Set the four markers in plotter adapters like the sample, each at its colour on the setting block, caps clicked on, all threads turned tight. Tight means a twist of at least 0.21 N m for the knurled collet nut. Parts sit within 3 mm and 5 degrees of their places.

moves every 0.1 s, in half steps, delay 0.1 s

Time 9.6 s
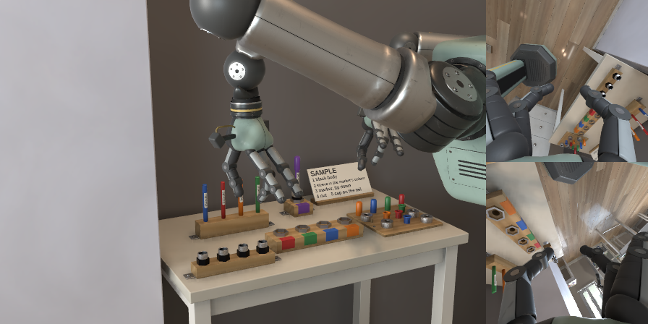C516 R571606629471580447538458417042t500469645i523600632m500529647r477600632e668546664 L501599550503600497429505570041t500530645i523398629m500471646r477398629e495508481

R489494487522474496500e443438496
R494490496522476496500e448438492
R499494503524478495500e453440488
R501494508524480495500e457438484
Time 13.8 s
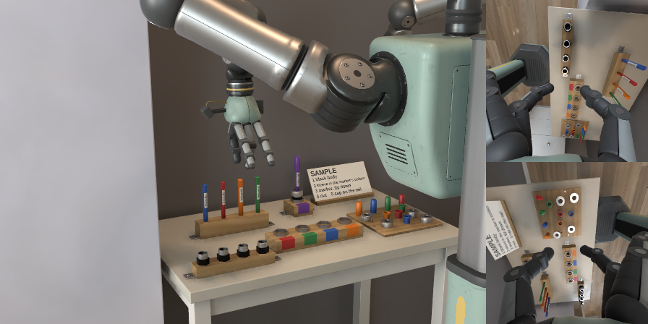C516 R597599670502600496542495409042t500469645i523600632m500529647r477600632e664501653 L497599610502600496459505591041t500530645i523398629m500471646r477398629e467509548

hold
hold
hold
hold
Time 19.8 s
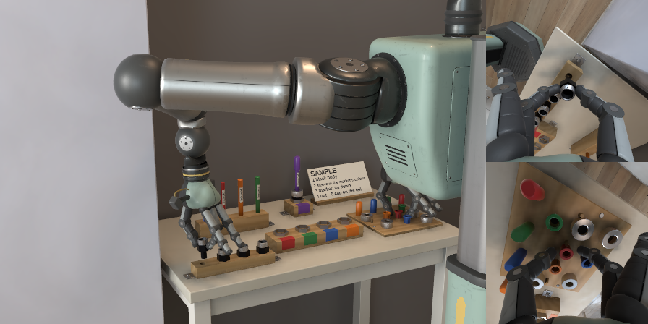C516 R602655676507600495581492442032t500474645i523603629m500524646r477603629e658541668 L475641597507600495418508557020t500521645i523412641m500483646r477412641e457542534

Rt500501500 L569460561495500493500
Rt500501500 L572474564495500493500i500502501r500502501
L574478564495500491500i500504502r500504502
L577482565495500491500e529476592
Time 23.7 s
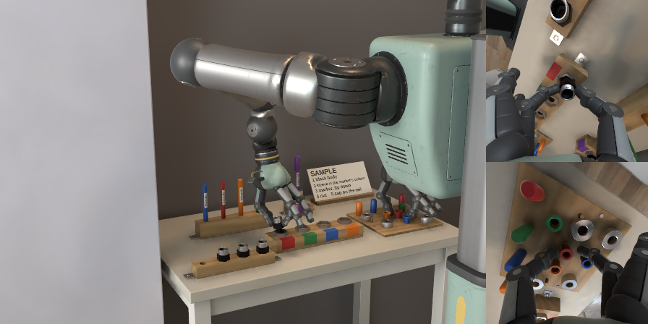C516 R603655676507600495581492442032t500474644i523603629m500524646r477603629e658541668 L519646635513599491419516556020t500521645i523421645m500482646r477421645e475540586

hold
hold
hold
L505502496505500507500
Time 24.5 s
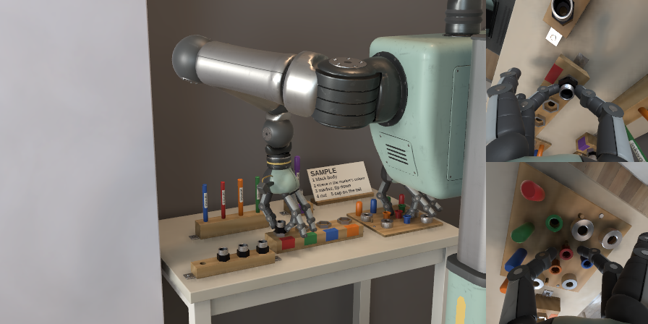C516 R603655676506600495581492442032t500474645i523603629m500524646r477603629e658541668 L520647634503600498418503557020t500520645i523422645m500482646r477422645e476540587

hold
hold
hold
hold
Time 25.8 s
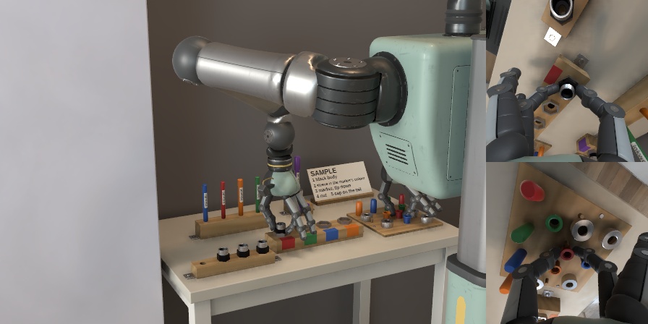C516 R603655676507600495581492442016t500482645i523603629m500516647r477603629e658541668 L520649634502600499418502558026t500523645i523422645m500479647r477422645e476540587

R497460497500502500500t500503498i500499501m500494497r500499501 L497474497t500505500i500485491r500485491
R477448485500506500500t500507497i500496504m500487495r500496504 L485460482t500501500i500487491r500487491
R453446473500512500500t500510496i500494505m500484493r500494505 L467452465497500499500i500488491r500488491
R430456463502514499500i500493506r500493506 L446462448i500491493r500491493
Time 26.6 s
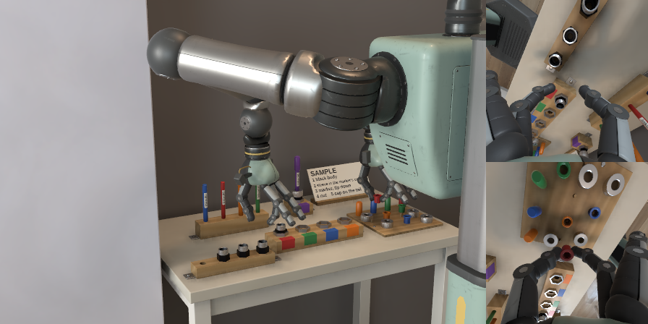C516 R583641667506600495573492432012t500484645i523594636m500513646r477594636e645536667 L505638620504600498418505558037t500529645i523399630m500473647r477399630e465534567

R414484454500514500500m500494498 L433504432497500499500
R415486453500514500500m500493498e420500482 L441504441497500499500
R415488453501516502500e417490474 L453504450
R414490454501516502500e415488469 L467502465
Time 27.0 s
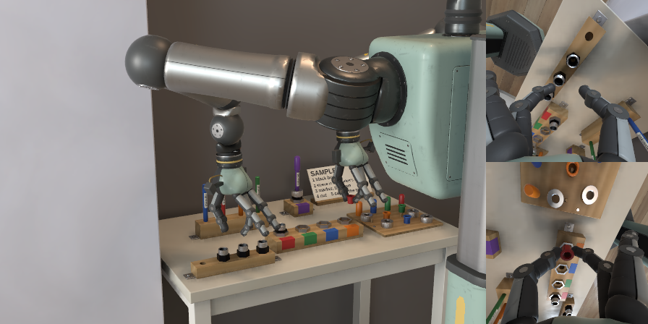C516 R564638657506600494564492424013t500484645i523589640m500514646r477589640e628536664 L490639606506600496419507558037t500529645i523398629m500473647r477398629e459537548

R416490455501514502500e418494465 L481500478500500500500
R416490455499514503500e421502462 L492498490
R416490455498516501500e421510458
R418490455500516500500 L502498499498500501500
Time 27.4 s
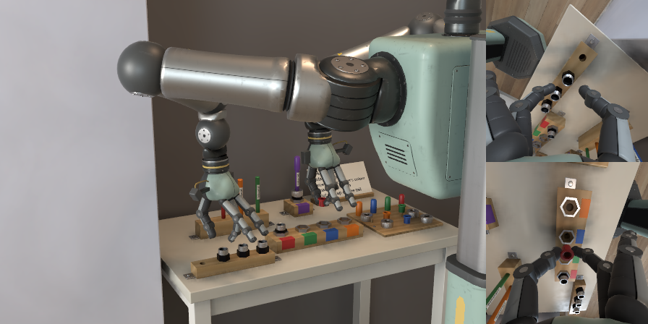C516 R545636647505600493555492417013t500483645i523588641m500514646r477588641e610534657 L485640600506600496419507558037t500529645i523398629m500473647r477398629e457538541

R419492456501514502500
R429494461501512502500 L504498499
R442494467501512502500
R459494477501508502500
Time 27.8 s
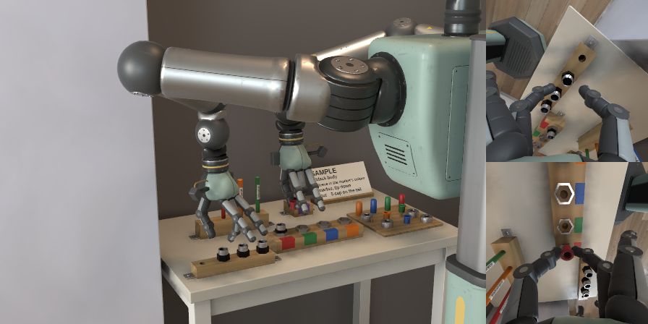C516 R527634637504600493546492411013t500483645i523588641m500514646r477588641e594537647 L485640600506600495419507557037t500529645i523398629m500473647r477398629e457538541

R477496485500504500500
R490496491500502500500
hold
hold
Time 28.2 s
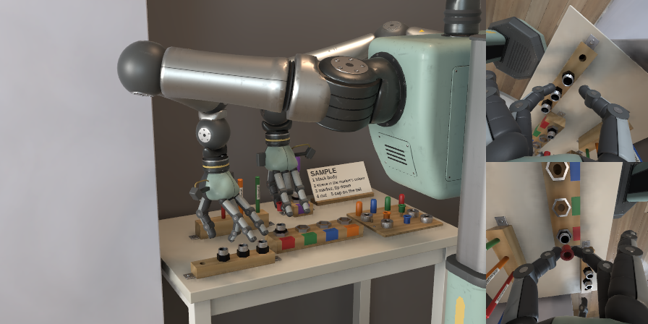C516 R520634634504600492542492409013t500483645i523588641m500514646r477588641e588538641 L485640600506600495419507558037t500529645i523398629m500473647r477398629e457538541

hold
hold
hold
R504500500
hold
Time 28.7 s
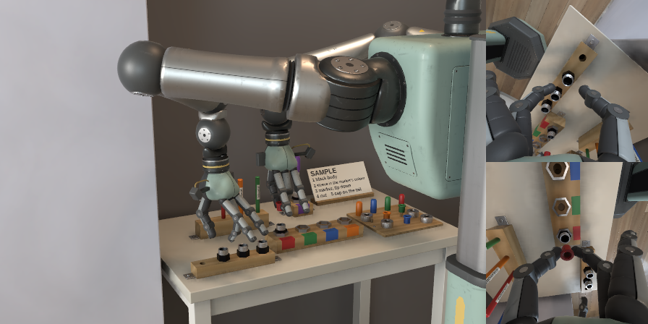C516 R520634634503600493542492410013t500483645i523588641m500514646r477588641e588538641 L485640600506600495419507558037t500529645i523398629m500473647r477398629e457538541

hold
hold
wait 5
R504514499496500501500 L503512501
R504532499495500504500 L503528501
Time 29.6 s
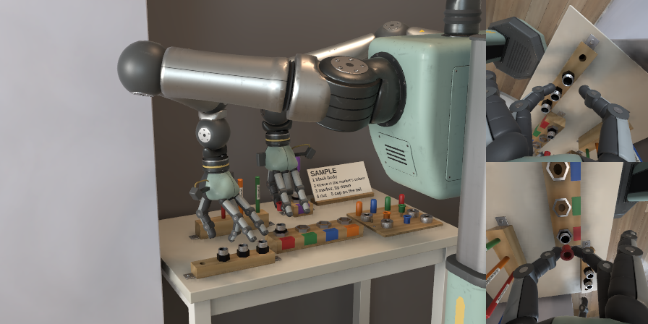C516 R520634634503600492542492410013t500483645i523588641m500514646r477588641e588538641 L485640600506600496419507558037t500529645i523398629m500473647r477398629e457538541

R504538499495500504500 L502538499500498500500
R504534499494500502500 L502542499
R504526499 L504532499
R504518499 L504522499e496520501
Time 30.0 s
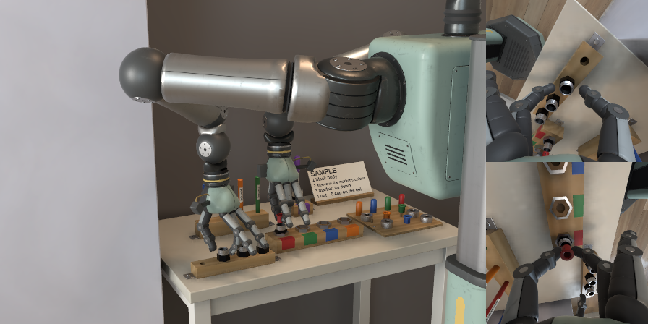C516 R520642634502599488542488410013t500483645i523588641m500514646r477588641e589544643 L485649601506600495418508557037t500529645i523398629m500473647r477398629e457541544

R504510499
Rt500505498i500504497r500504497 L502502499
Rt500506498i500503498m500491497r500503498
Rt500507497i500502499m500490496r500502499 L502498499
Rt500508497i500501499m500488495r500501499
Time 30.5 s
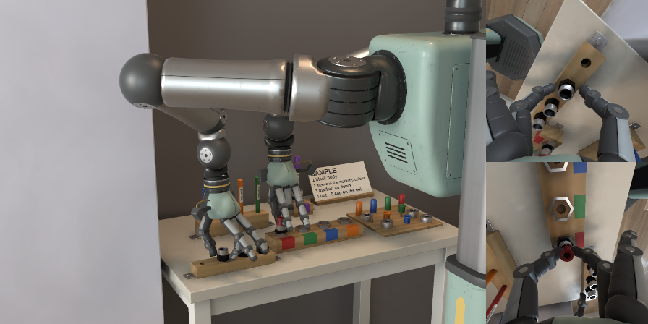C516 R520644634501599488542489410012t500484645i523588640m500514646r477588640e589545643 L485651601506600495418508557037t500529645i523398629m500473647r477398629e457544544

Rt500509497m500487495
Rt500510497m500485494
Ri500497502r500497502
Ri500495503r500495503
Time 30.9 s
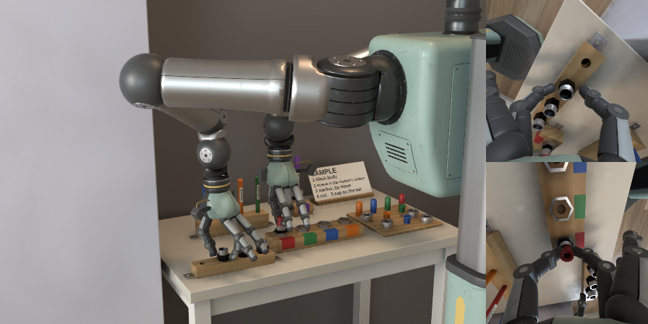C516 R520644634501599488542489410011t500484644i523589640m500513646r477589640e589545643 L485651601506600496418508557037t500529645i523398629m500473647r477398629e457544544

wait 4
Ri500498501r500498501
hold
R503498497
R503488497
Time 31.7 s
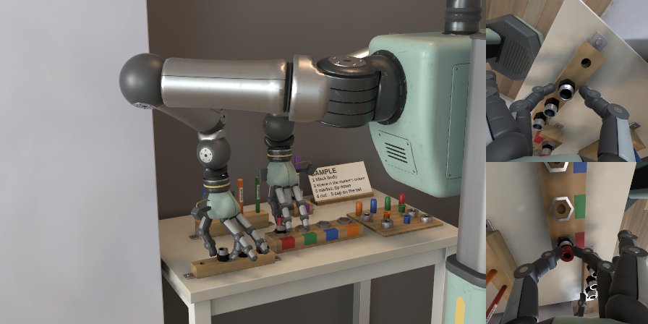C516 R520644634501599488542489410011t500484645i523583643m500513646r477583643e589545643 L485651601506600496418508557037t500529645i523398629m500473647r477398629e457544544

R501476497
R502462499504500499500t500506497i500498501m500490496r500498501
R502456499507500497500t500503499i500499500m500494498r500499500
R501462497506500498500i500501499r500501499
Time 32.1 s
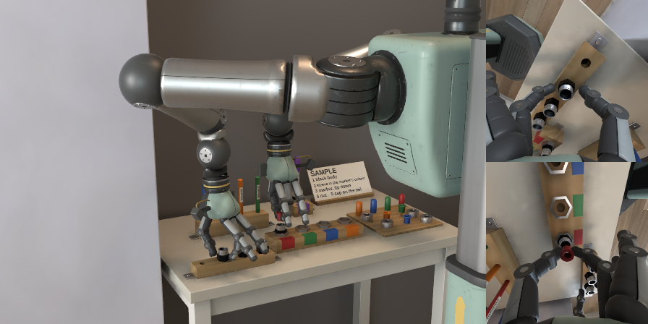C516 R520639634502599489542489410011t500484645i523582643m500514646r477582643e589542643 L485651601506600495418508557037t500529645i523398629m500473647r477398629e457544544

R503472497504500499500i500501499r500501499
R503486497
R502496499502500499500
Rt500505498i500501499r500501499
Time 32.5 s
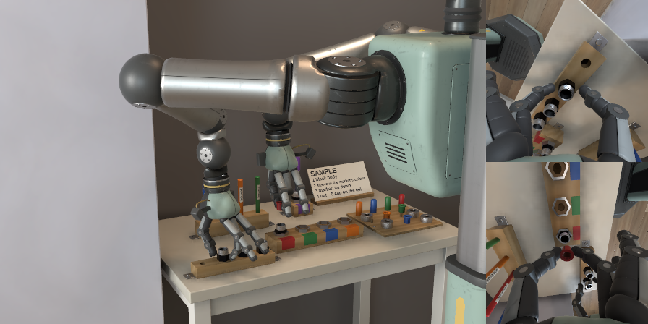C516 R520634634503600493542492410013t500484645i523582643m500514646r477582643e588538642 L485651601506600496418508557037t500529645i523398629m500473647r477398629e457544544

R504498499
hold
hold
hold
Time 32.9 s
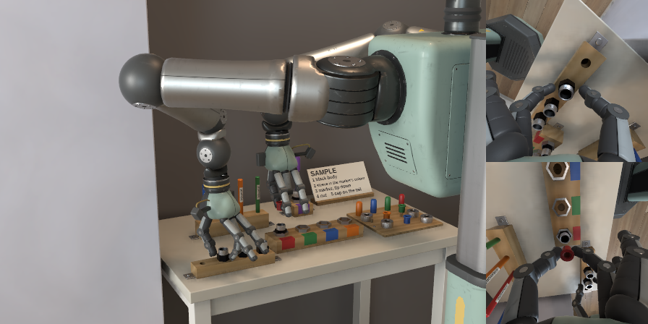C516 R520634634503600493542492410012t500484645i523583642m500514646r477583642e588538641 L485651601506600496418508557037t500529645i523398629m500473647r477398629e457544544

R504516499
R504532499499500498500
R504536499
R502534499
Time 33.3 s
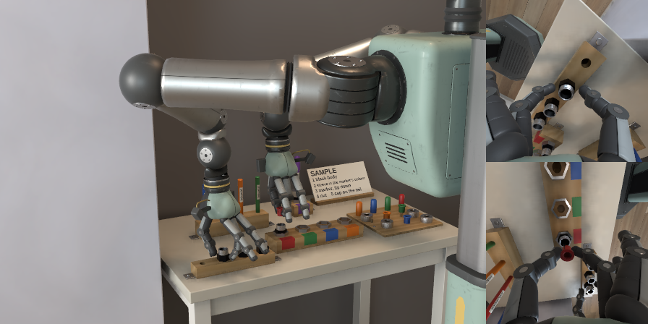C516 R520638634504600493542491410012t500484645i523583642m500514646r477583642e587540641 L485651601506600496418508557037t500529645i523398629m500473647r477398629e457544544

R504528499
R504518499
R504510499
hold
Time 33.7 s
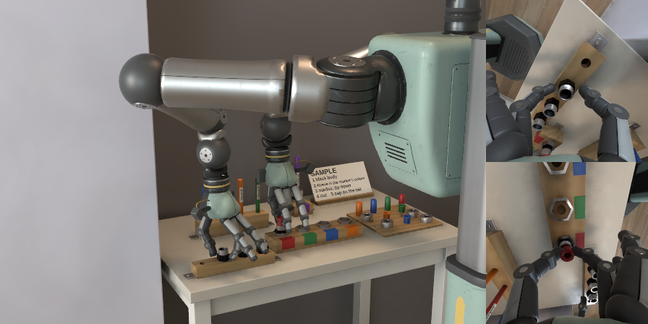C516 R520644634504600493542491410012t500484645i523583642m500514646r477583642e586544640 L485651601506600496418508557037t500529645i523398629m500473647r477398629e457544544

Rt500505498m500492497
Rt500506498i500498501m500490497r500498501
Rt500507498i500496502m500489496r500496502
Rt500508497m500487495
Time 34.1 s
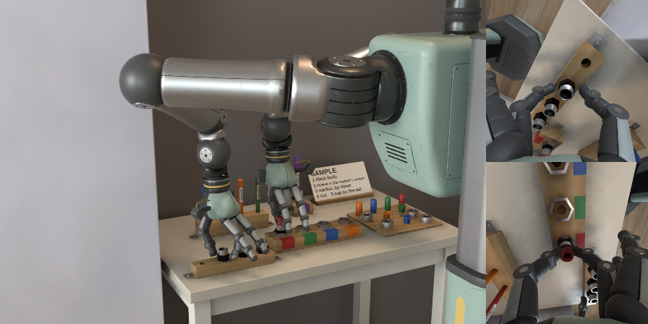C516 R520644634504600493542492410012t500484644i523583642m500514646r477583642e586545640 L485651601506600496418508557037t500529645i523398629m500473647r477398629e457544544

Rt500509496i500497502m500486494r500497502
Rt500510496i500498501m500485494r500498501
Ri500498501r500498501
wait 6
Rt500508497m500488495 Lt500498500m500502500
Rt500503499m500495498 Lt500495500m500506500
Rt500499500m500501500 Lt500495500
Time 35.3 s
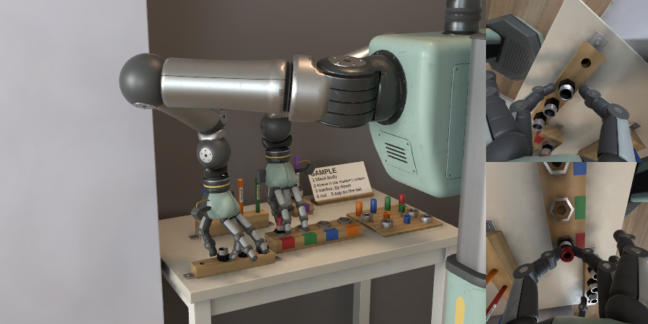C516 R520644634504600493542492410011t500484644i523578645m500513646r477578645e586545640 L485651601506600496418508557037t500528645i523398629m500474647r477398629e457544544

Lt500495500m500506500
Rt500499500 Lt500495500m500506500
Rt500499500m500501500 Lt500495500m500506500
R504498499500502500500t500497500m500502500 Lt500495500m500501500
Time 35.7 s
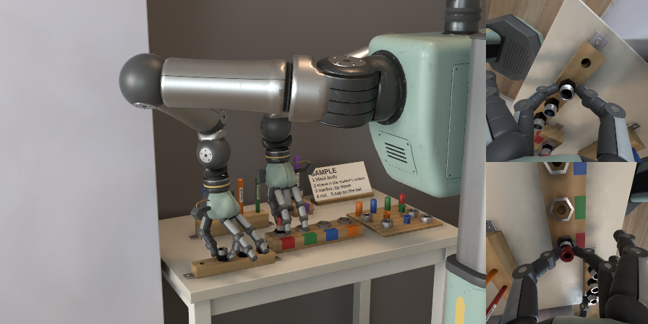C516 R520644634504600493542492410015t500483644i523578645m500515646r477578645e586545640 L485651601506600496418508557025t500523645i523398629m500480647r477398629e457544544

Rt500493500i500507497m500508500r500507497 Lt500498499m500505498
Rt500490500i500514493m500508500r500514493 Lt500494498i500503503m500512496r500503503
R502496499t500492500i500514492r500514492 L502496499t500491496i500505504m500518493r500505504
R502486499t500497500i500516489r500516489 L502488499t500490496i500506505r500506505
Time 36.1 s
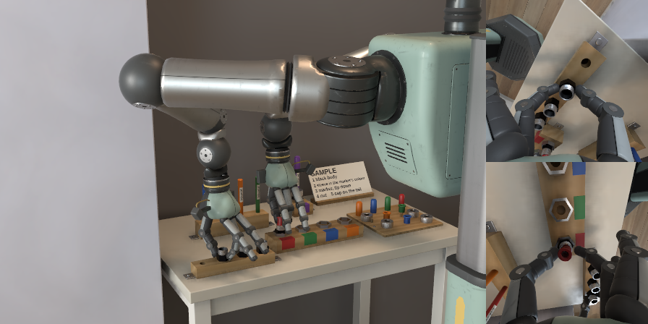C516 R520644634504600493541491409028t500476644i523588641m500522646r477588641e586545640 L485651601506600495418508557021t500521645i523399630m500482647r477399630e457544544

R507476502i500510493r500510493 L502478499t500489496i500506505m500518493r500506505
R529470514502512499500i500509493r500509493 L502466499i500506505r500506505
R552468529500524500500 L505456502i500507505r500507505
R570476543500532500500i500503497r500503497e566470554 L522446517499502498500i500507504r500507504
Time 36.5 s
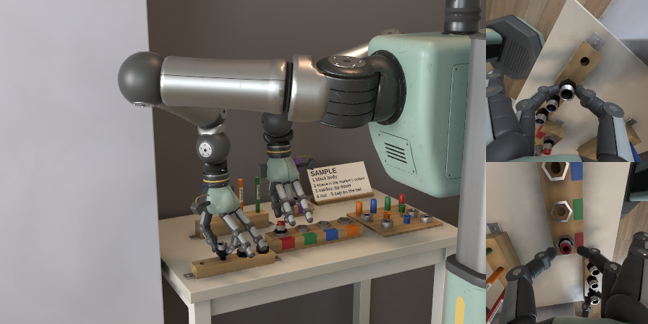C516 R522640635505600493538492408032t500474644i523599632m500524646r477599632e589542643 L485647600506600496418508557020t500521645i523405635m500482647r477405635e457542543

R582486550500536500500e575472555 L542442535496502495500i500507504r500507504e510472541
R586492550500538500500i500501499r500501499e584490557 L561448552493500494500i500507504r500507504e517468573
R585496548500538500500i500503497r500503497e584500551 L571462562493500494500i500507504r500507504e523474588
R585500548500536500500 L577474565495500491500i500507504r500507504e528484590
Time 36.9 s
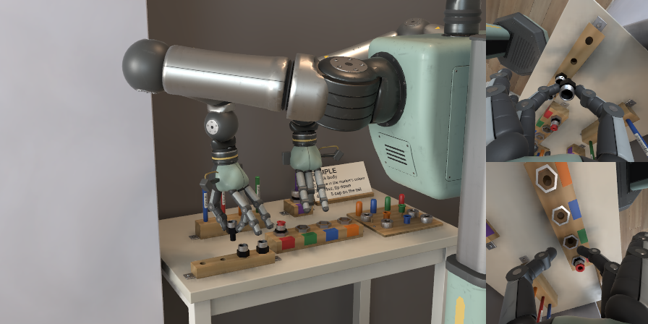C516 R539636645502600492512492401032t500474644i523600632m500524646r477600632e606537656 L493635608509599494419511557020t500521645i523413640m500482647r477413640e459537551

R583500549500536500500 L577478565495500491500i500507503r500507503
R583500547500536500500 L578482564495500493500
R583502547500536500500i500502498r500502498 L578486564497500493500
R583504547500536500500 L577486567497500493500
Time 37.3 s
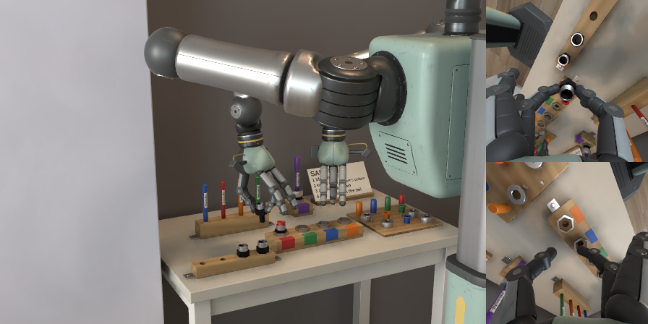C516 R557637657499600492484492402032t500474644i523600631m500524646r477600631e626538664 L510630622515598489420518556020t500521645i523422645m500482647r477422645e466534570

R583504549500536500500i500504496r500504496 L577486565495500493500
R583504549500536500500i500504496r500504496 L567488558495500493500e550498568
R583506549500536500500i500503497r500503497 L557492547498500494500e544496554
R581508548502536499500 L540494532499500496500
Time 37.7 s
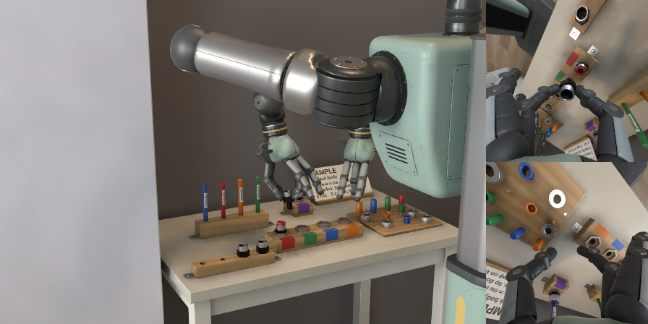C516 R575638668497600492457492410032t500474644i523600632m500524646r477600632e646540668 L526628637520597485421525556020t500521645i523423645m500482647r477423645e477534587

R582508545502538499500e571502496 L527494520
R580510546500536500500i500503498r500503498 L512496508
R578510547500536500500
R572512541500532500500i500504497r500504497
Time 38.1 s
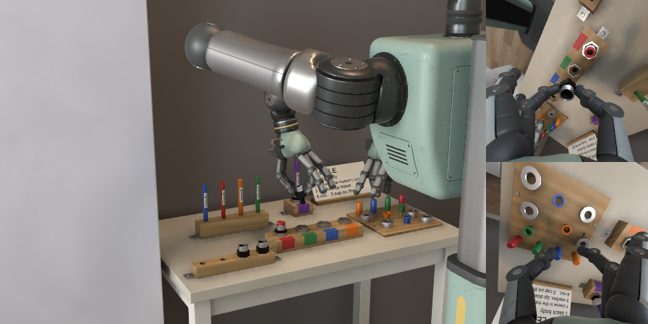C516 R593640679495600494434492425032t500474644i523599632m500524646r477599632e664541667 L532627642522596484421527555020t500521645i523423645m500482647r477423645e482534592

R558512533500526500500i500502498r500502498
R541512523502520499500
R524512512502512499500
R510506505500506500500i500503498r500503498
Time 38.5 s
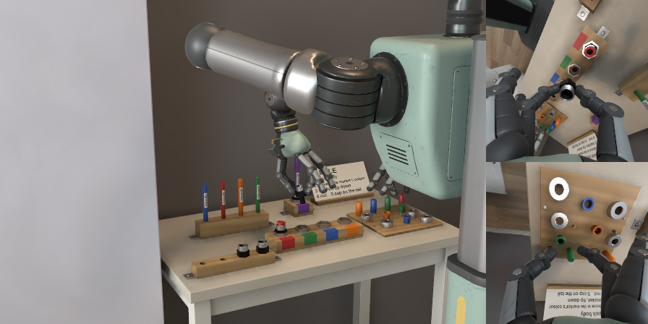C516 R606643687493600495420492441032t500474644i523601631m500524646r477601631e675544665 L532627642522596484421527556020t500521645i523423645m500482647r477423645e482534592

hold
Ri500502498r500502498
hold
hold
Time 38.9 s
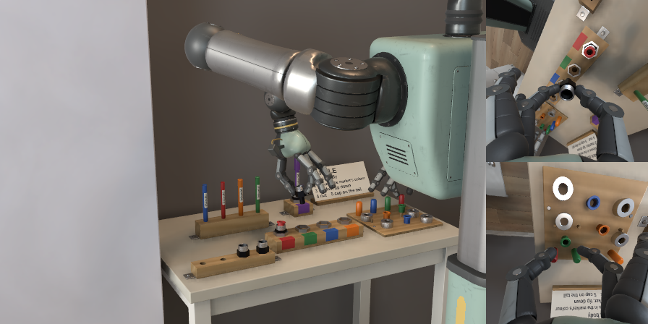C516 R607644688493600495418491443032t500474644i523603629m500524646r477603629e676545665 L532627642522596484421527556020t500521645i523423645m500482647r477423645e482534592

hold
R499498496
R497498497 L499500496
R497498497
hold
L499498498
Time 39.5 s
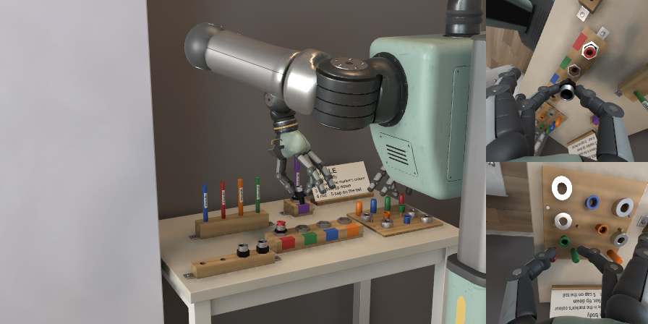C516 R607644688493600495418492443032t500474644i523603629m500524646r477603629e675545665 L532627642522596484421527556020t500521645i523423645m500482647r477423645e482534592

hold
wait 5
R501512497 L500520496
R502526499 L502542495
R502538499 L501558497
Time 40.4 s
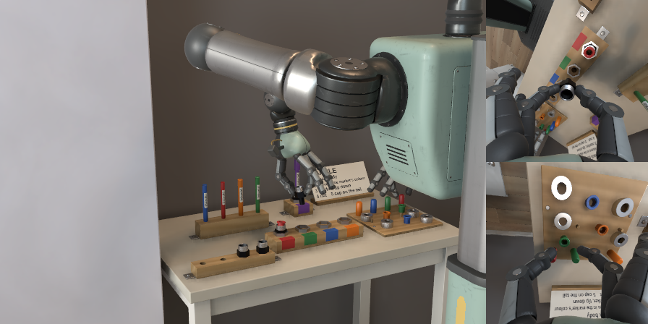C516 R607645688493600495418492443032t500474644i523603629m500524646r477603629e675545665 L532629642522596485421527556020t500521645i523423645m500482647r477423645e482535592

R500540500 L501560497
R500534500502500499500 L503550497
R499522498e487508505 L502534495
R500510496 L500520496
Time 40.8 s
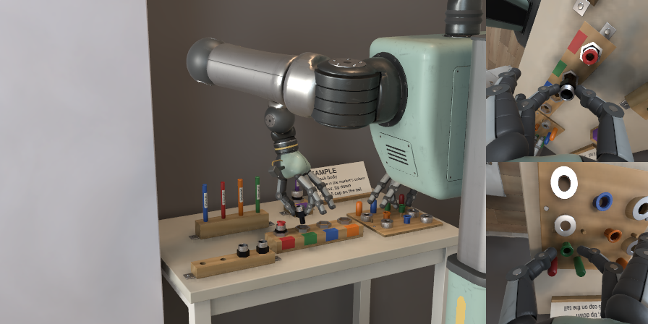C516 R607654688493600495418492443032t500474644i523603629m500524646r477603629e674550665 L533641642522596484421527555020t500521645i523423645m500482647r477423645e482542594

L499510498
L496506500
L494502502501498502500
L501504497508498510500
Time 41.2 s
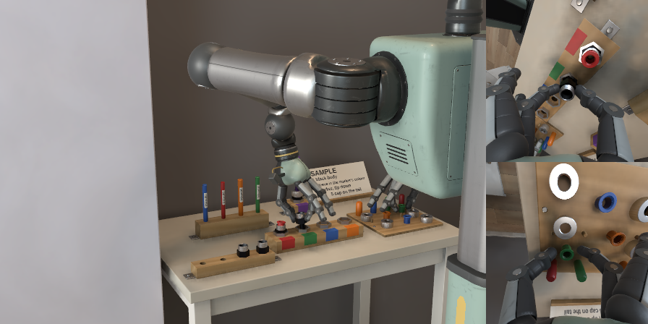C516 R607655688493600496418492443032t500474644i523603629m500524646r477603629e673550666 L532645642522596484421527556020t500521645i523423645m500482647r477423645e483544595

L508506493514500518500
L506502493510500513500
hold
hold
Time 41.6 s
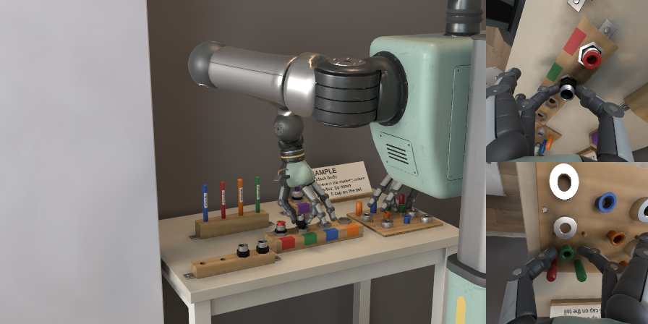C516 R607655688493600496418492443032t500474644i523603629m500524646r477603629e673550665 L533646641513599491419516556020t500521645i523423645m500482647r477423645e483544595

hold
hold
hold
hold
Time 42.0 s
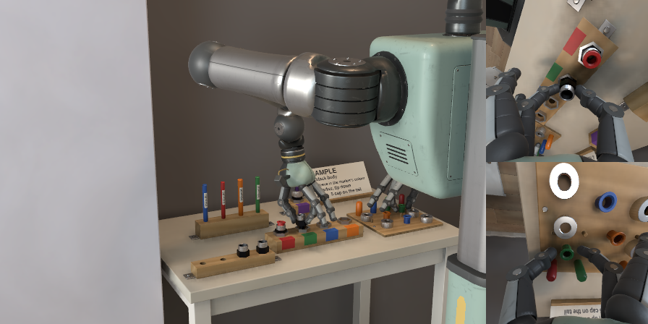C516 R607655688493600496418492443032t500474644i523603629m500524646r477603629e673550666 L533646641513599491419516556020t500521645i523423645m500482647r477423645e483543595

hold
L504502494505500507500
L507506491510500513500
L506510493509500512500
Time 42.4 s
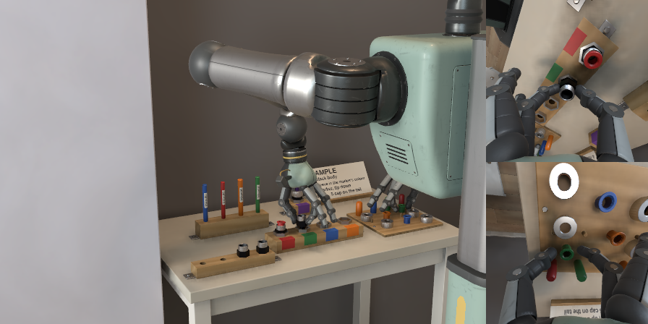C516 R607655688493600496418492443032t500474644i523603629m500524646r477603629e673550665 L533646641509599493418512557020t500521645i523423645m500482647r477423645e483543595

L503510497
hold
hold
hold
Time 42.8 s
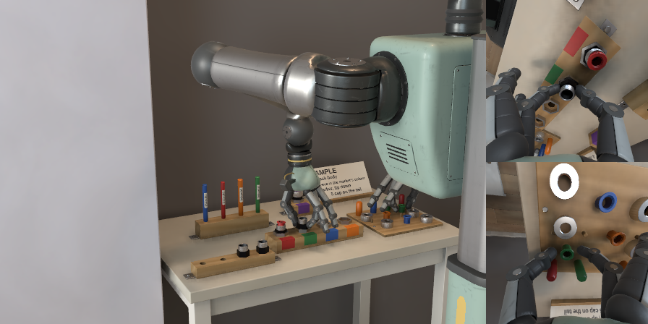C516 R607655688493600496418492443032t500474644i523603629m500524646r477603629e673550665 L534648641506600496418507557020t500521645i523423645m500483647r477423645e484544596

hold
Rm500499500 Lt500492498m500513496
Rt500504500m500496500 L499498498500502500500t500497499m500504499
Lt500501500m500499500
Rm500496500
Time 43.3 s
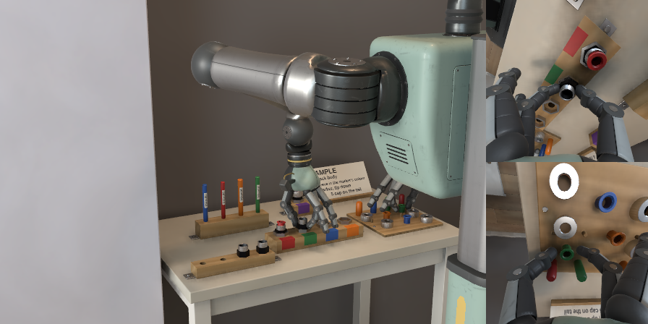C516 R607655688493600496418492443029t500476644i523603629m500522646r477603629e673550665 L534648641506600495418507557022t500521645i523423645m500482647r477423645e484544596

Rt500504500m500496500 Lt500501500
Rt500504500m500496500 Lt500501500m500500499
Rm500496500 Lt500503500i500498499m500497500r500498499
R499494498t500504500m500496500 Lt500507500i500491496m500492500r500491496
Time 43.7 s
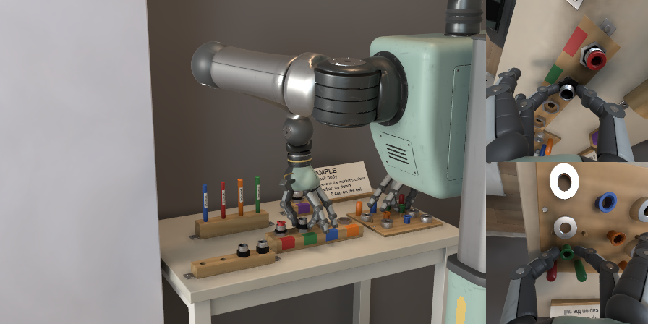C516 R607655688493600496418492443020t500480644i523603629m500517646r477603629e673550665 L534648641506600495418507557025t500523645i523422645m500480647r477422645e484544596

R499478498t500504500m500496500 L500488496t500507500i500484491m500493500r500484491
R499460496500498500500m500496500 L497474493t500504500
R484450487500486500500t500501500m500498499 L482458481t500501500i500487492m500499500r500487492e484470481
R465446475500474500500t500504499i500497503m500492497r500497503 L463452465i500491494r500491494
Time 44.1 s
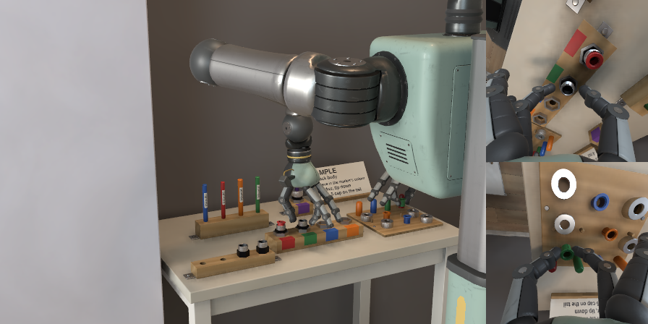C516 R607650688493600496419492442015t500483645i523603629m500515647r477603629e674548665 L533645640506600495418507557038t500529645i523408637m500473647r477408637e484542596

R446450465499466498500t500508497i500494505m500486494r500494505 L443462447i500492494r500492494
R437462458499464498500t500509496i500494505m500485494r500494505e444474511 L429480433i500496496r500496496
R433472455500464500500t500510496i500494505m500485494r500494505e439478509 L423492429i500496496r500496496
R433476455500464500500i500494505r500494505 L426498430
